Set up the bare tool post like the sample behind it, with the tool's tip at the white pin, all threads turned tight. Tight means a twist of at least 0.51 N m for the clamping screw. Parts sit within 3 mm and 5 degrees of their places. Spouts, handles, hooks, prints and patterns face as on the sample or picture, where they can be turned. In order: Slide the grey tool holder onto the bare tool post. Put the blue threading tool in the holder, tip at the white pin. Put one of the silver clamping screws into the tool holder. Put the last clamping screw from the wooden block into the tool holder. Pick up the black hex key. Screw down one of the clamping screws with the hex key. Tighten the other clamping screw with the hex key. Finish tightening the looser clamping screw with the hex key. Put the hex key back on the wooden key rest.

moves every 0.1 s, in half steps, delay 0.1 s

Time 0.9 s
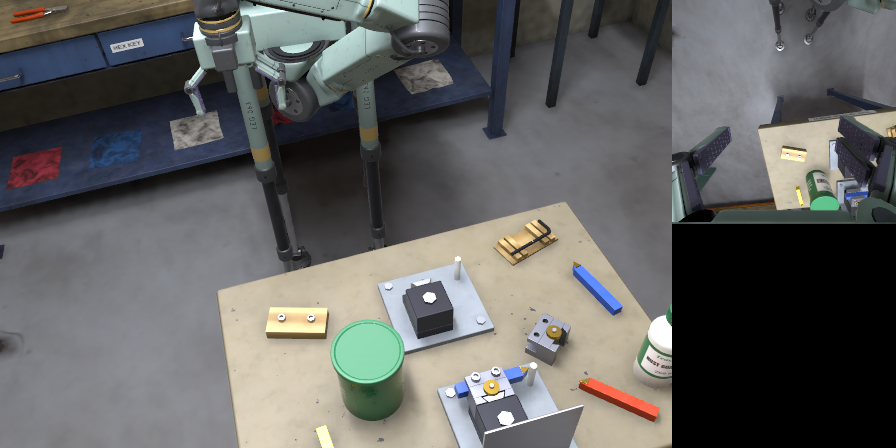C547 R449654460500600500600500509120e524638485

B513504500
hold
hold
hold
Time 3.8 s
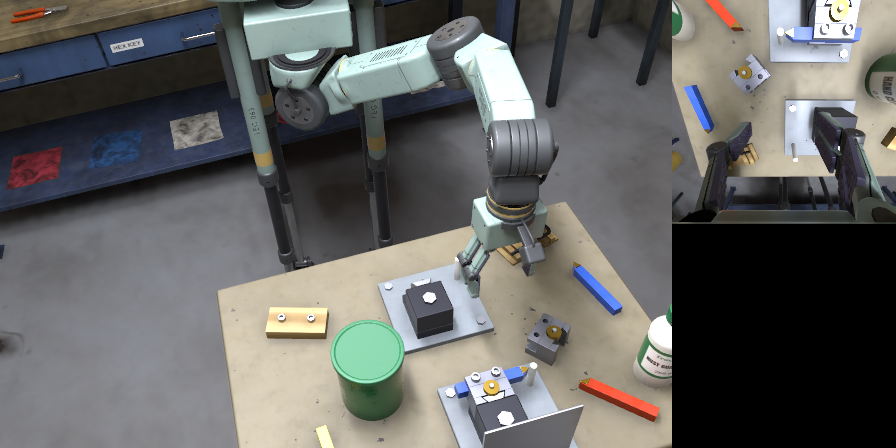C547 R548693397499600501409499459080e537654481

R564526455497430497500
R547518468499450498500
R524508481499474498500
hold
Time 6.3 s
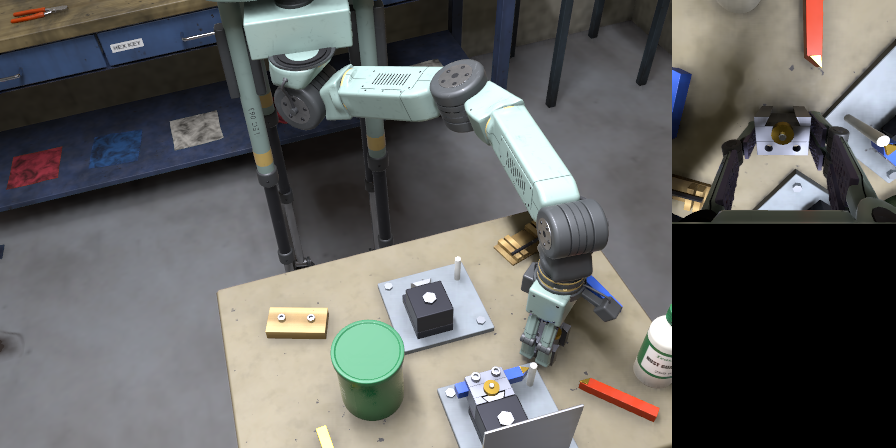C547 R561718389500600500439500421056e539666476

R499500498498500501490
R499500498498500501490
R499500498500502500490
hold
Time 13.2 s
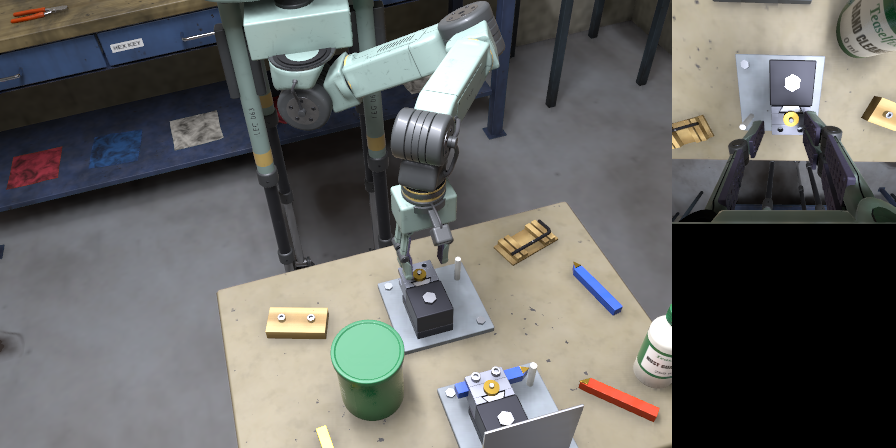C547 R522695416500600499404500474041e546653502

R626508507500490500500
R622524508500490500500
R622530508499490498500
R620534506501490498500
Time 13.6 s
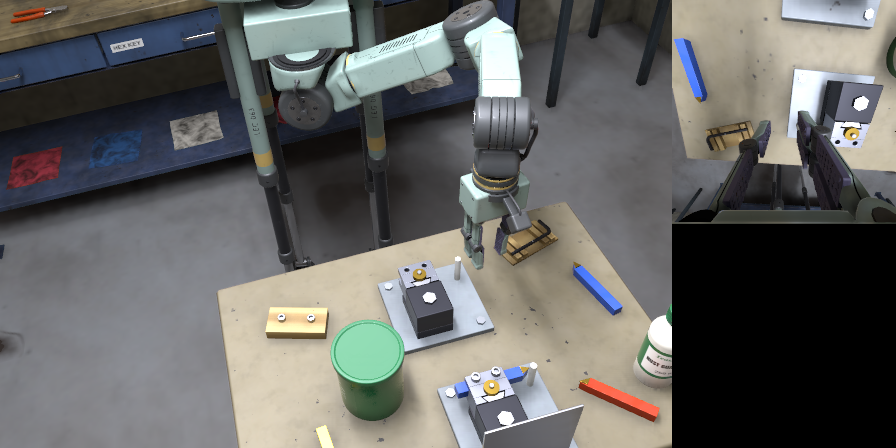C547 R548697417499600499406499467034e549657505

R622534506501490498500
R618534507499492498500
R612532506499492498500
R590526504499494498500
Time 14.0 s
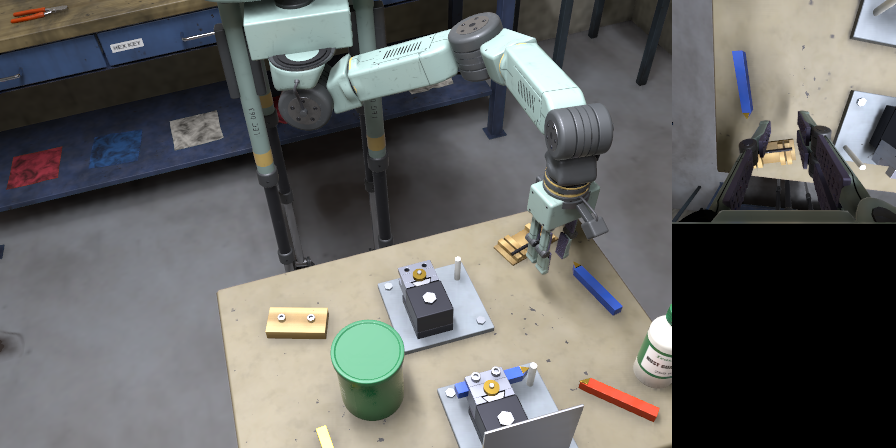C547 R573704418499600500408499460034e550663502

R563520501499496498500
R535510501
R513504501499498498500
hold
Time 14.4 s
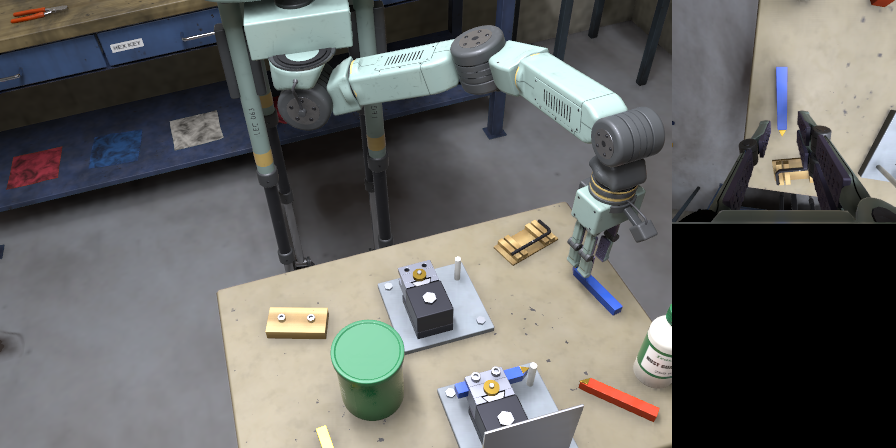C547 R585707418499600500409499458034e550665500

hold
R497520505
R494540510
R494550510
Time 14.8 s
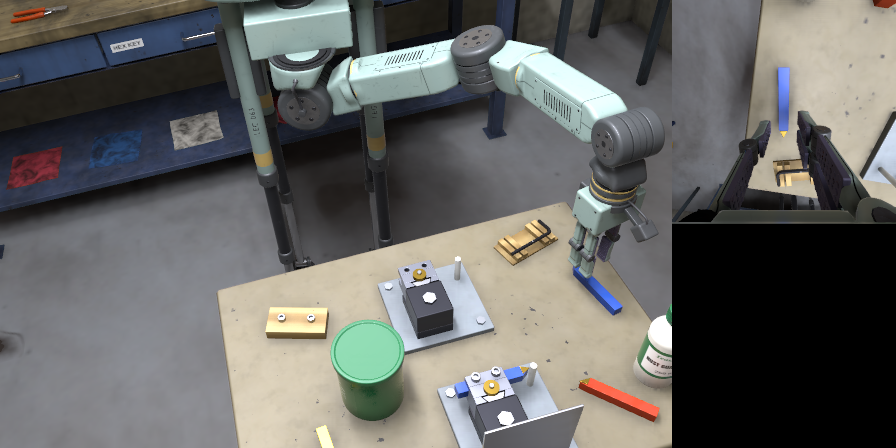C547 R585709419500600500410500457034e551665501

R497542505
R499534502
R500528500
R500514500
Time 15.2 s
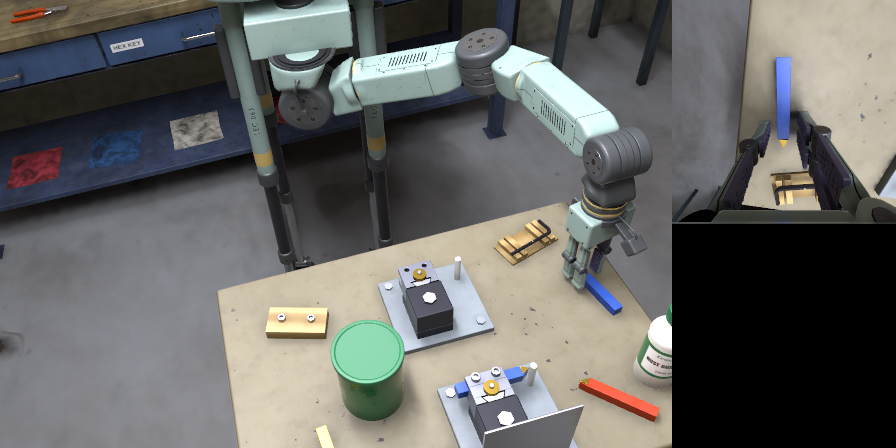C547 R584718420500600500410500457034e553669504

hold
hold
R500500500500500500466
hold
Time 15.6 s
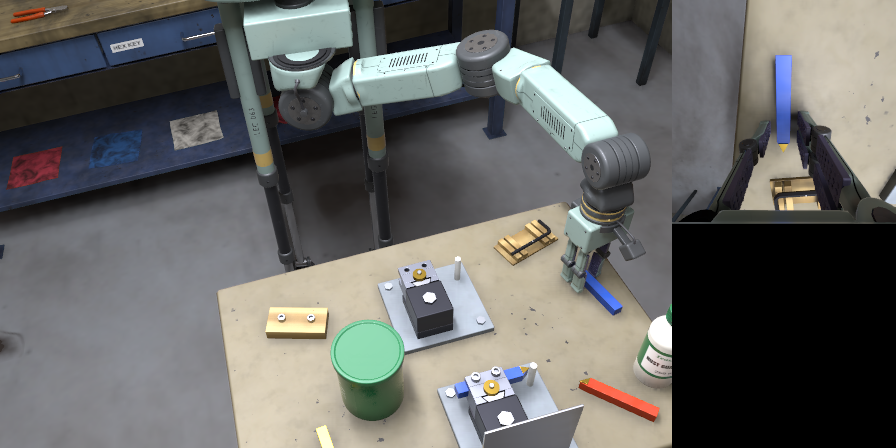C547 R584720420500600500410500457034e553670504

hold
hold
hold
hold
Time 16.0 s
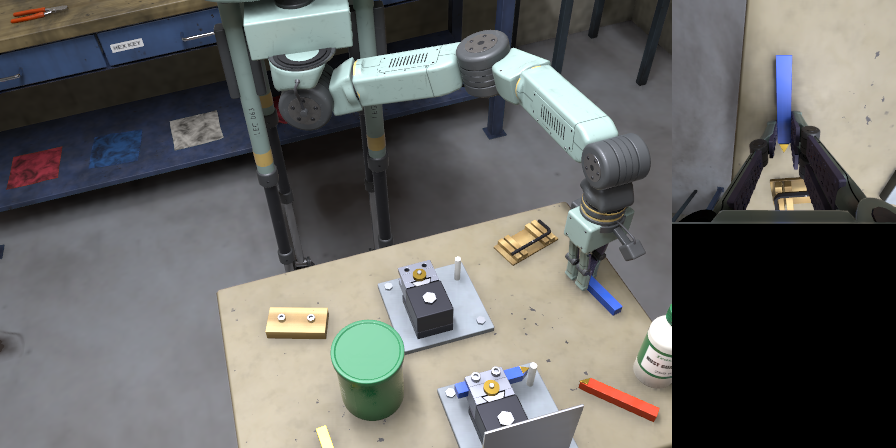C547 R584720420500600500410500457016e553670504

hold
hold
hold
hold
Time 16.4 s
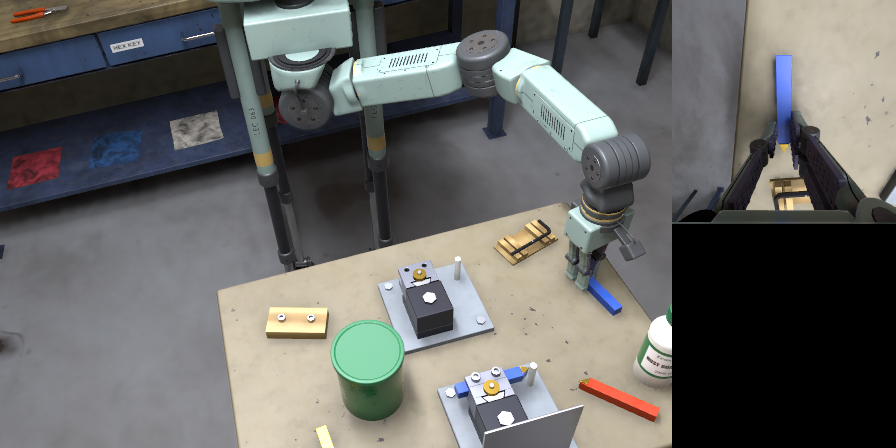C547 R584720420500600500410500457016e553670504

hold
hold
R494482502498508499500
R484460502498520499500
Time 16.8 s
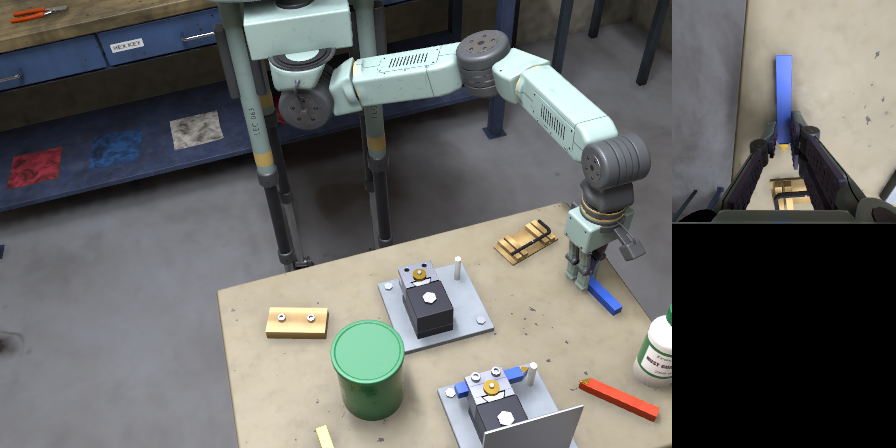C547 R583719420500600499409500459015e553670505

R456438506495542497500
R426430510493564496500
R403438517490576494500
R389448518490580494500
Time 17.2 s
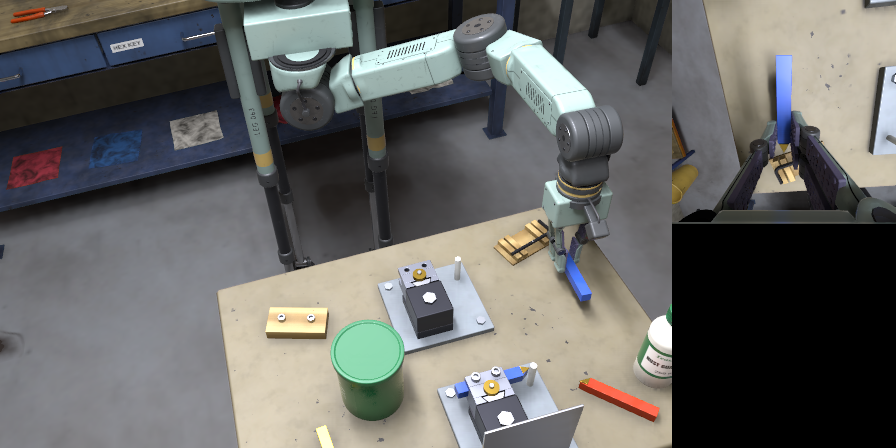C547 R570706423502600494400502499015e553664513

R383458518492582492500
R383460518493582490500
R383460518492582488500
R383464518492582488500
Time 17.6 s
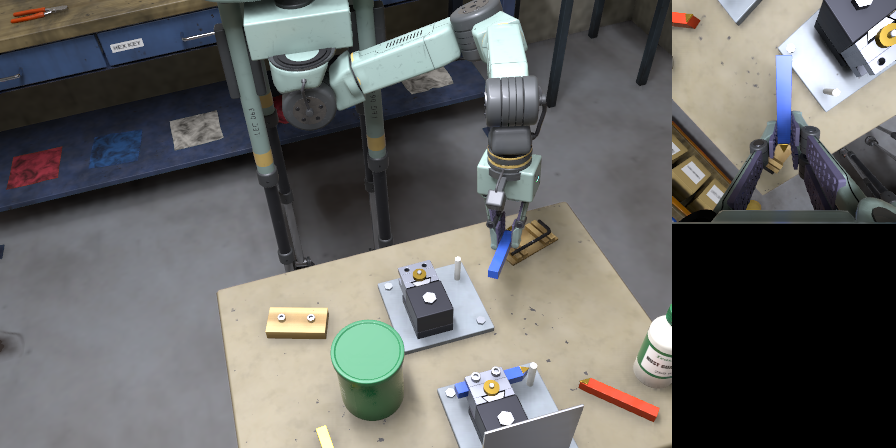C547 R548698426504599487414510549015e553662521

R383480518494580485500
R386504515494580485500
R420540503496572485500
R456568491497558488500
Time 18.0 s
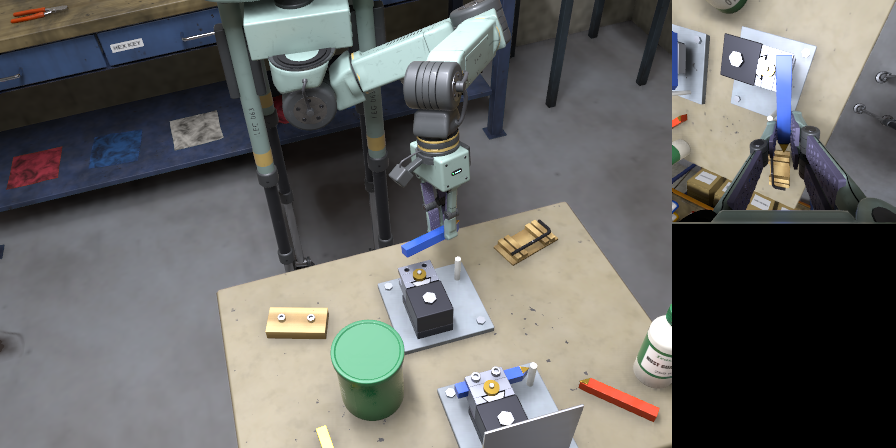C547 R524696430506598479457522587015e553662523

R482566486498536494500
R495542489
R499518496
hold
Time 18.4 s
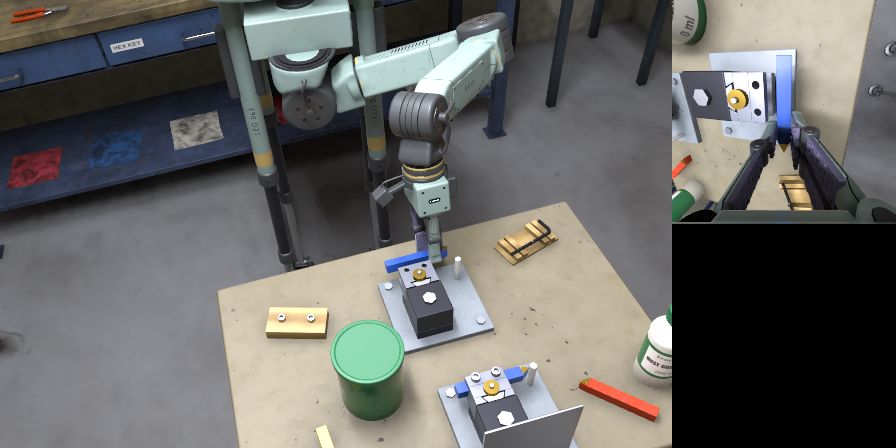C547 R521708428506597477477524594015e556670521

hold
hold
R501498498
R502500493
R504502491
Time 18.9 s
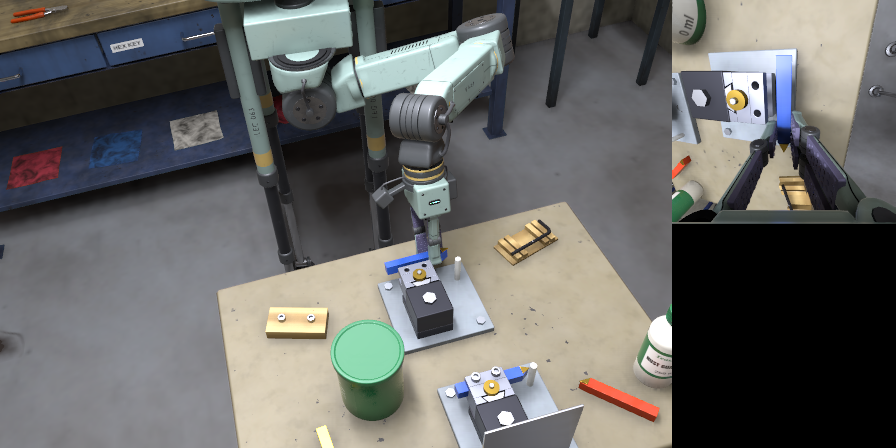C547 R521708428506597477477524594015e556670521

R503502489
R504500491
R500502494
R501502496507500502500
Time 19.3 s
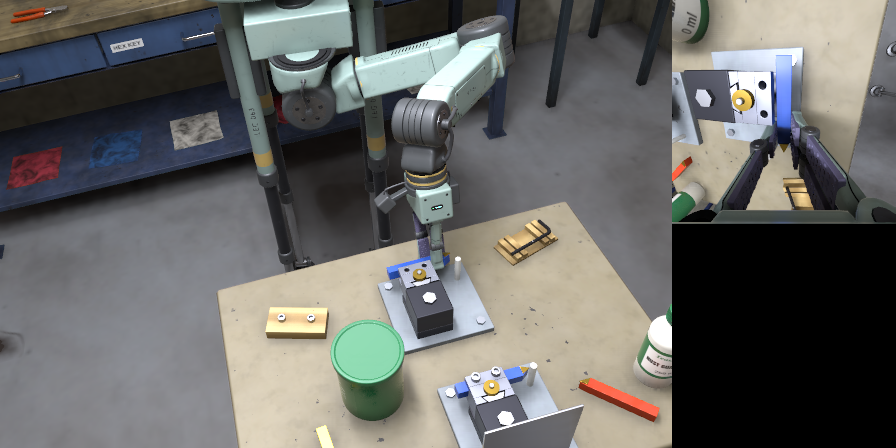C547 R522709425506597477477524594015e556671519

R501500496516500504500
R502498493522500506500
R501498489522500506500
R503498489518500505500
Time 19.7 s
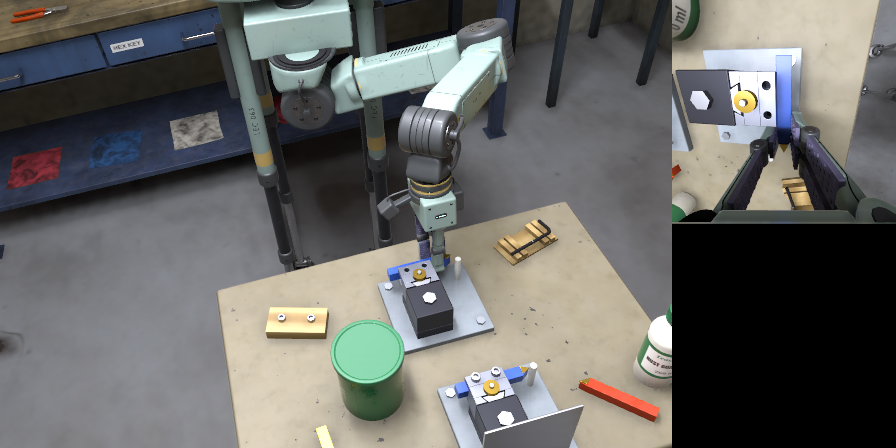C547 R522709424502600491477509597015e554668511

R504498491513500503500
R504498491509500502500
R501498489504500501500
R501498489
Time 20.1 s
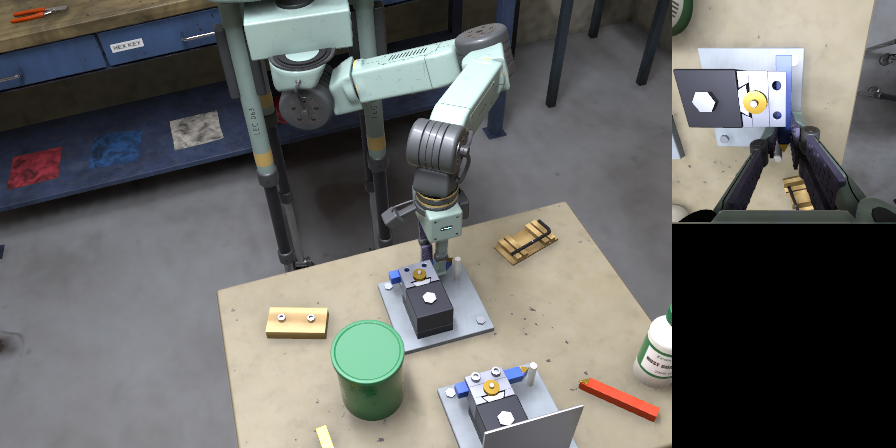C547 R523709422500600498477502597015e553667506

R502498491502500499500
R504498491502500501500
hold
hold
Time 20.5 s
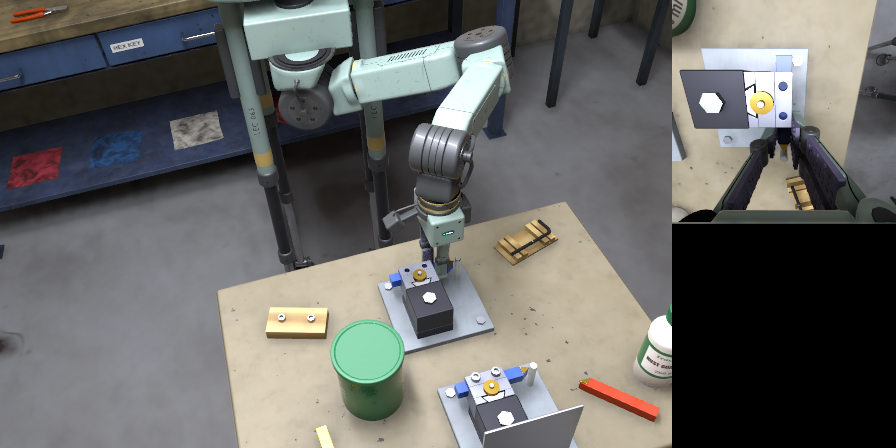C547 R523709421500600500477500597015e552667504

R500500500
hold
hold
hold
hold
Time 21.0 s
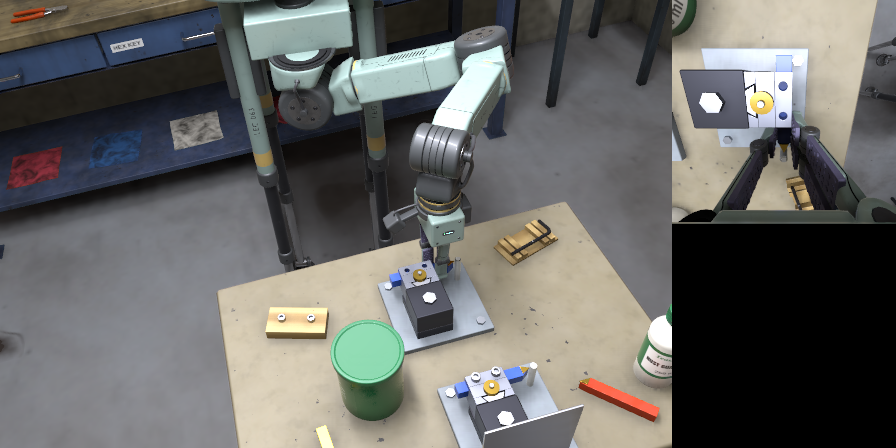C547 R523709421500600500477500597015e552667504

hold
R500500500499500498511
hold
hold
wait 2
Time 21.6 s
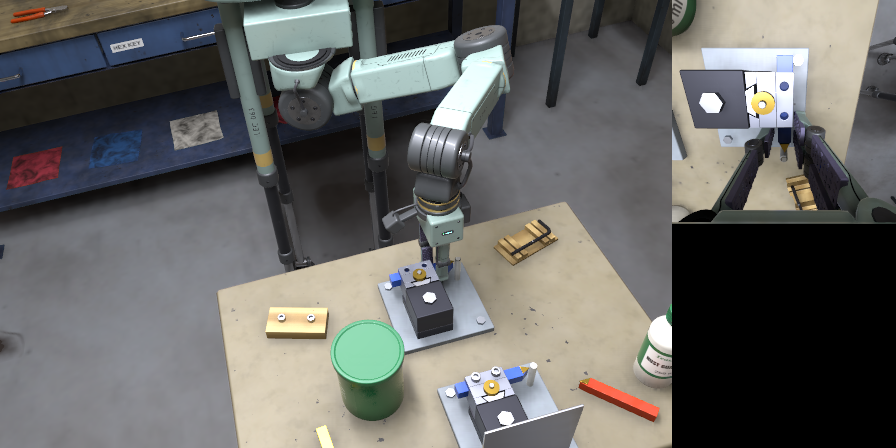C547 R523709421501600499477501597027e552667504

hold
R500492500
R500478500
R496456499500498500500
R489436497500494500500
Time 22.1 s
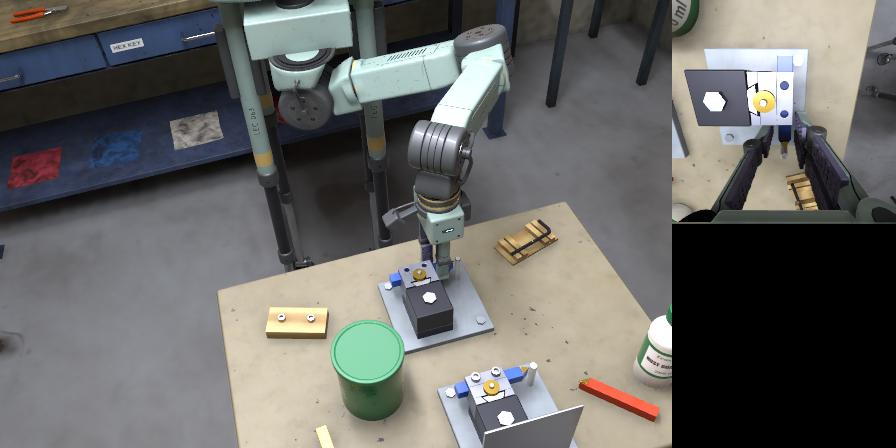C547 R523706421501600499477501597027e551664504

R461438488500486500500
R420456474500476500500
R393480465500472500500
R386494463500470500500
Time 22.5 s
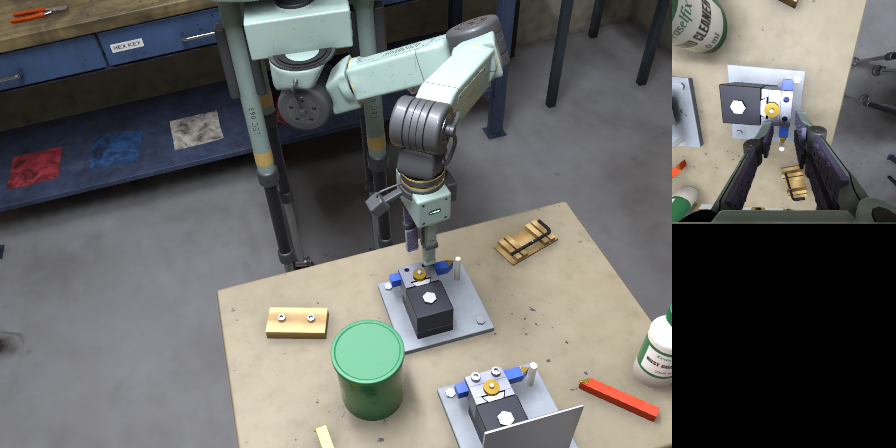C547 R514695418501600499467501594027e547658499

R382508462499470502500
R386526463499470502500e464496429
R388538464500470500500e466518422
R398544468500472500500
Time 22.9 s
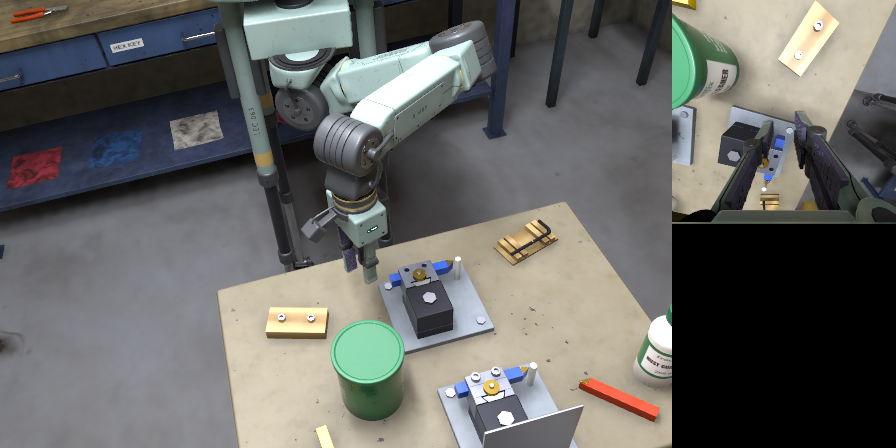C547 R487698410501600500445501583027e537655480

R413542472499476502500
R436532478499482502500
R461520486498488501500
R482510495
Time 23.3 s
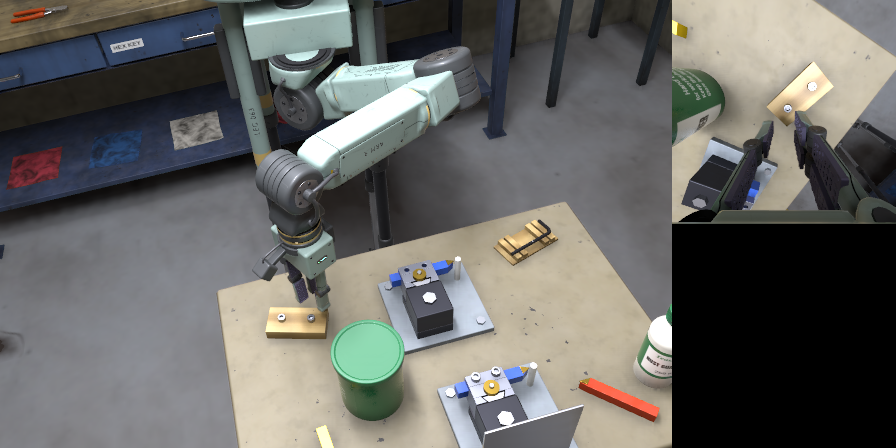C547 R470705405500600500432501574027e530656471

hold
hold
hold
R501514498502518501500
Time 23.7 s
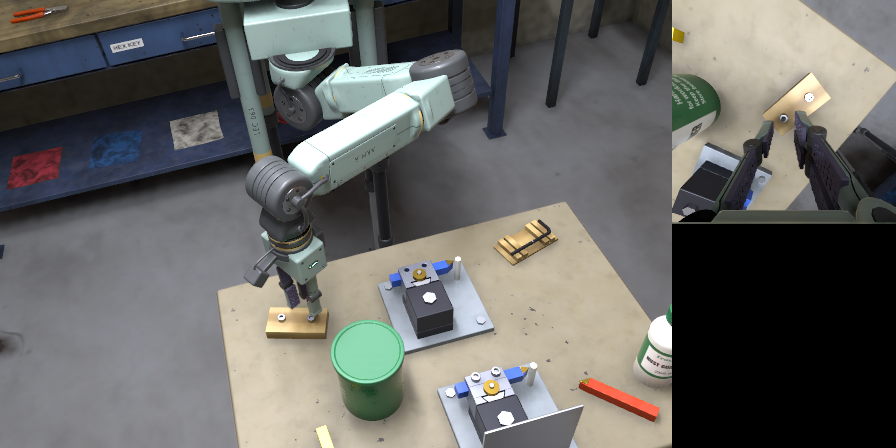C547 R469706405501600499431501573027e530656471

R501530498502534501500
R502536499501530502500
R500532500500518500500
R500524500500508500500
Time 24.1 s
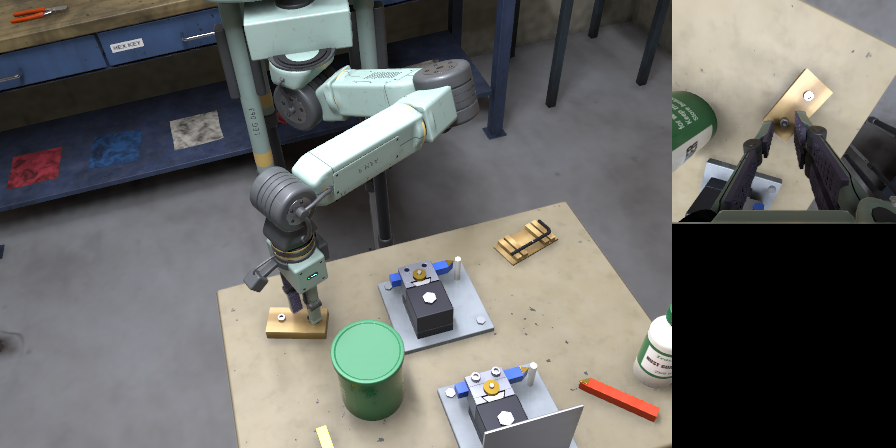C547 R469712404499600500446500584027e531661469

R500520500500504500483
R500512500
hold
hold
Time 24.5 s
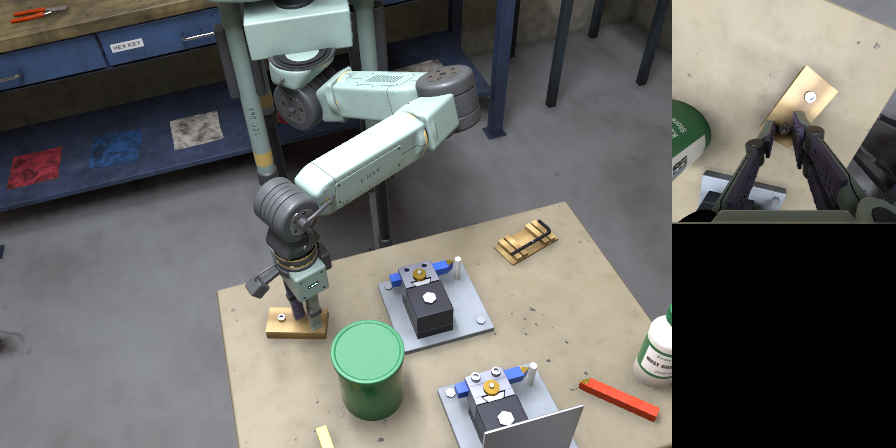C547 R469715404500600500448500585016e532662469

hold
hold
hold
hold
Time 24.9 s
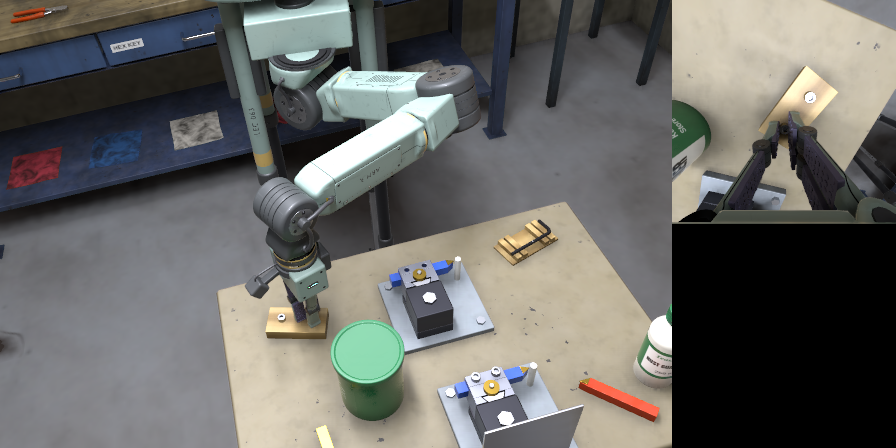C547 R469715404500600500448500585011e532662469

R502486499
R505470503500496500500
R527452509500486500500
R552440517500476500500
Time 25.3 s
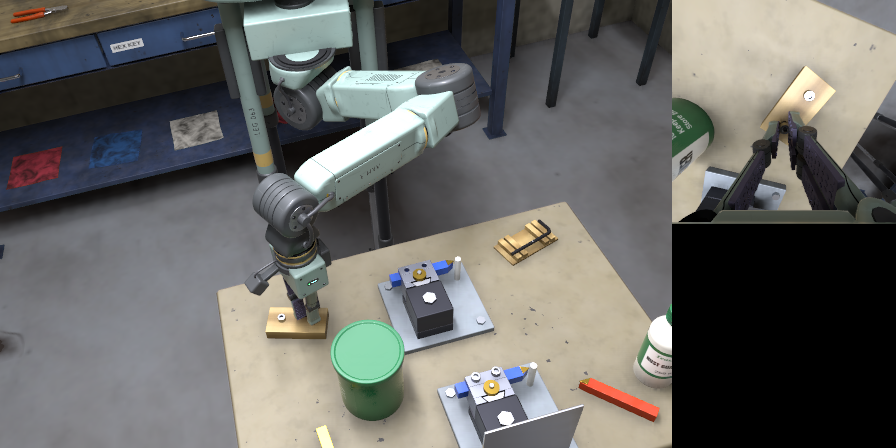C547 R470711405500600500446500584011e532659471

R575436525500468500500
R589440529500466500500
R593444530500464500500
R593448530502464499500
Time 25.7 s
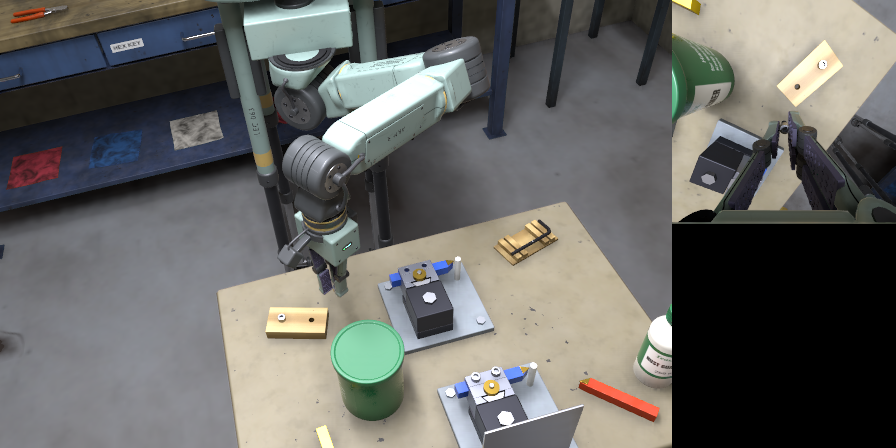C547 R486698410499600499428500570011e539653485

R596460532502464499500
R600478532502464499500
R598502531501466498500
R587524528499468498500
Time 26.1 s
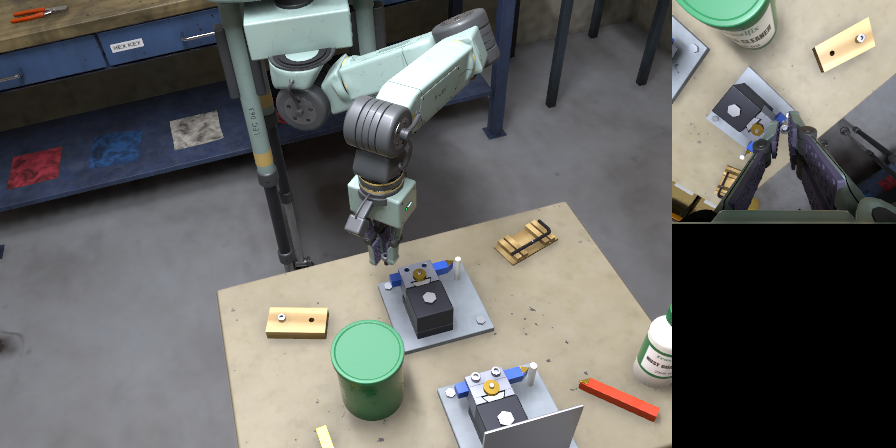C547 R507691416499600500412499548011e544652498

R553536519500478500500
R525534508502488499500
R506522500
hold
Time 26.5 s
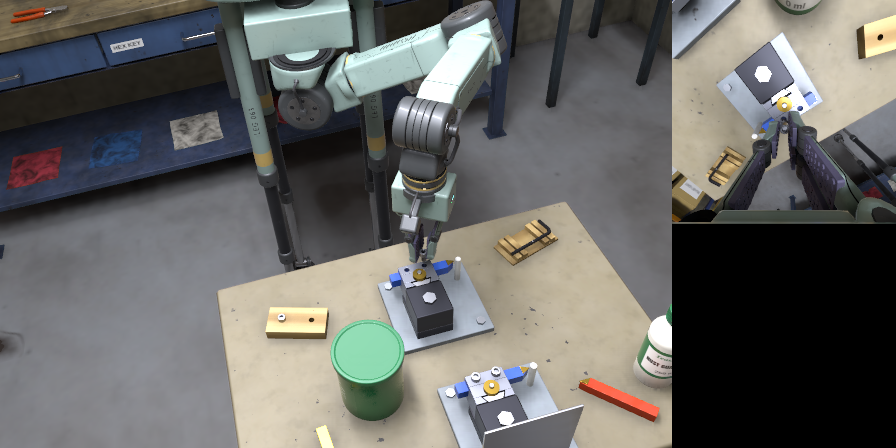C547 R517697419500600500406500535011e547654503

hold
hold
R500502500
R498506501
R498508501
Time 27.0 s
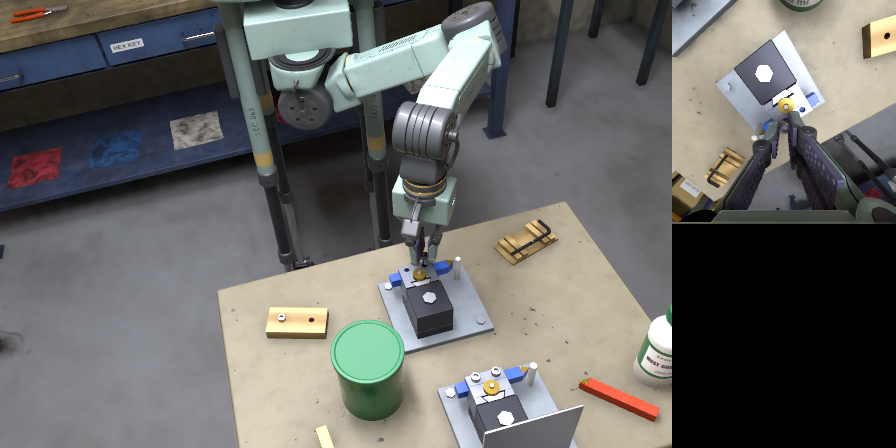C547 R517698419500600500406500535011e547654503

R500508500
R502508499
R500508500
R500508500
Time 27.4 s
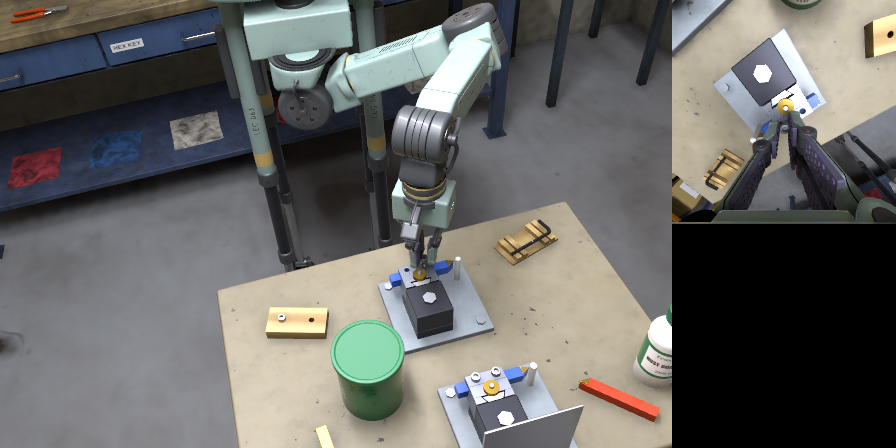C547 R517700419500600500406500535011e547655503

R500506500
R500500500
hold
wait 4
R500500500498506501500
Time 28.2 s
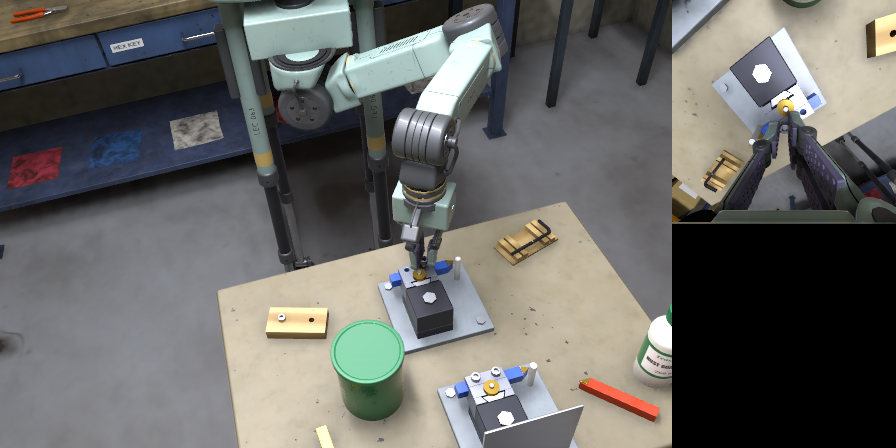C547 R517700419500600500406500535011e547656503

R500500500498538501500
R500502500498576501500
R500502500499594498500
R500502500499598498500
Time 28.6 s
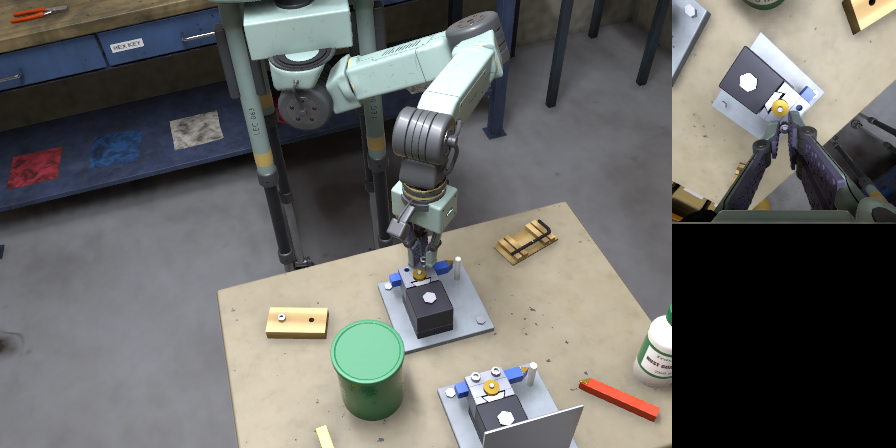C547 R517700419500600499431500572011e549660502

R500502500500600500500
R500502500500600500500e503512495
R500502500500598500500e500500500
R500502500500598500500
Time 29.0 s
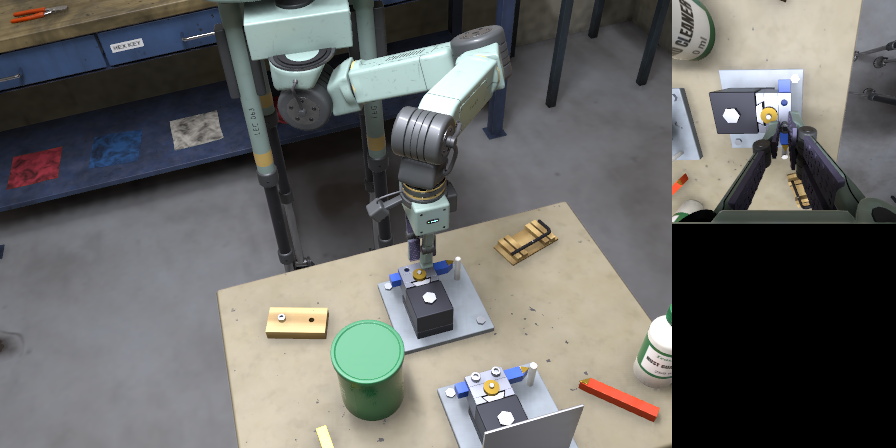C547 R517700419500600499496501600011e550664500

R500502500500600500500e500498500
R500502500499600498500e499494502
R500502500499598498500e500502500
R500502500500598500500e498496501
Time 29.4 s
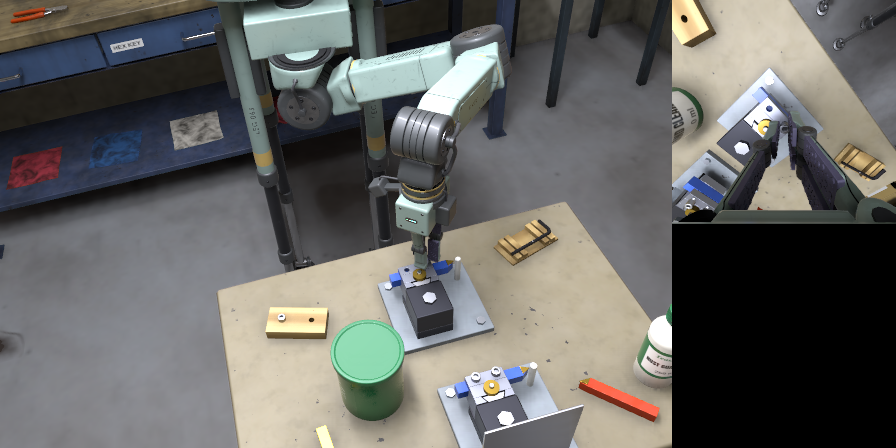C547 R517701419500600499563501577011e550664500

R500502500500596500500
R500502500500596500500e503510497
R500502500500598500500e500498500
R500502500500594500500
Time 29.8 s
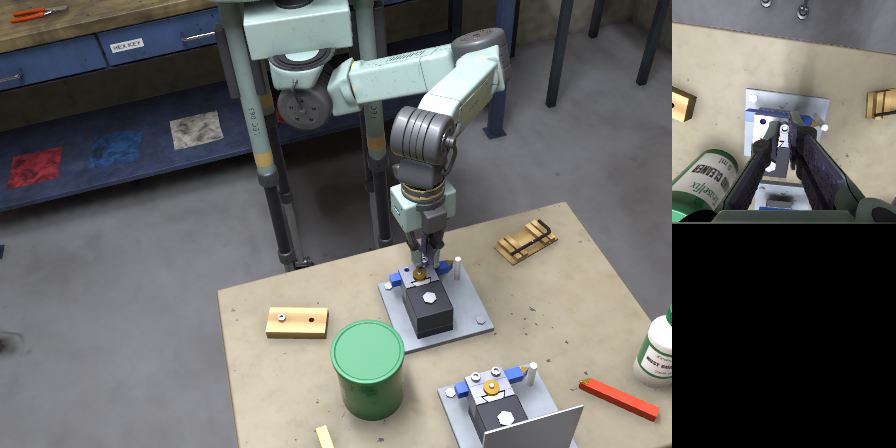C547 R517701419500600500599500517011e550664500

R500502500499558498500
R502502499500524500500
hold
hold
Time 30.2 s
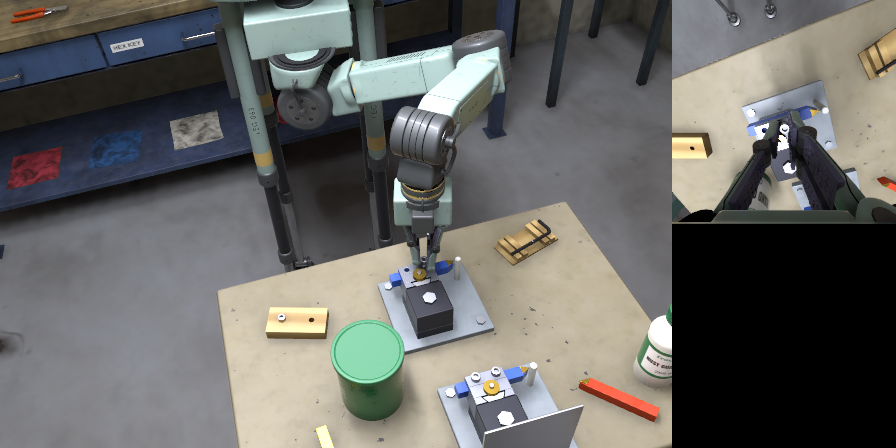C547 R517701420500600500600500491011e550666499

R499502498500498500507
hold
hold
hold
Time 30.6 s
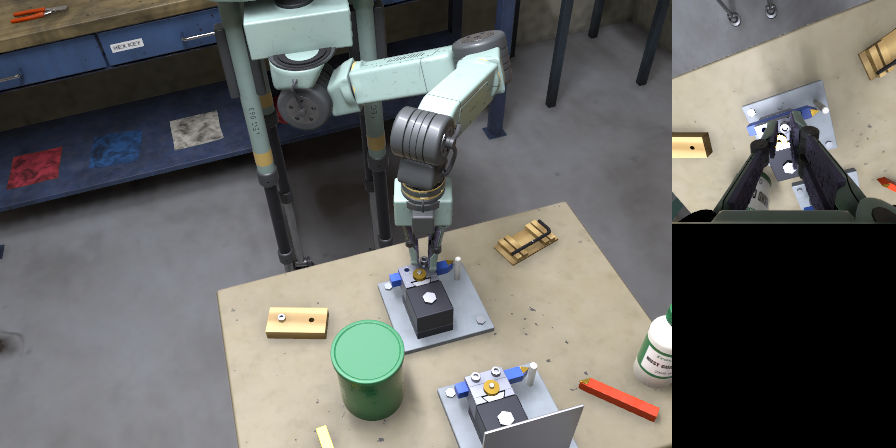C547 R517701419500600500600500491018e550666499

R500496500
R500484500500498500500
R491470498500490500509
R458468489500456500500e479458485
